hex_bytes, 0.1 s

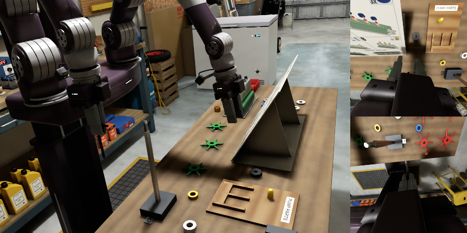R -220 307 667, 0 100 0, -37 0 -93, 5. L 143 406 870, 16 98 -12, -62 0 -79, 34. Base. Camera 1385, -4 40 91, 99 11 0

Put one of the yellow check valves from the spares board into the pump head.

800800800800800800FFF800800800800800800A3D8006EB800
